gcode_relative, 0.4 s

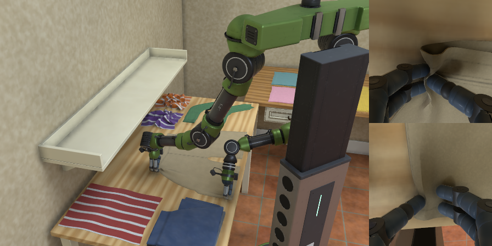R 184 197 18, 0 0 -100, 74 -67 0, 13, tips 0 -15 146, 12 15 146, -12 16 146. L 532 420 14, 0 0 -100, 75 -67 0, 0, tips 0 4 140, 12 -9 144, -12 -10 144. Base. Camera -893 911 1182, 78 -36 -51, -43 -90 -2

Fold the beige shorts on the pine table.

T1 G91 G1 X2.6 Y-2.4 Z0.2 A0.0 B0.0 C0.0 S0.7
T1 M100 (thumb) 0.0 2.3 -0.4
T1 M100 (index) 0.0 -4.1 0.2
T1 M100 (middle) 0.0 -4.2 0.1
T2 G91 G1 X2.5 Y-2.5 Z-0.9
T2 M100 (thumb) 0.0 -1.2 -0.9
T2 M100 (index) 0.0 2.3 -1.1
T2 M100 (middle) 0.0 1.6 -0.9
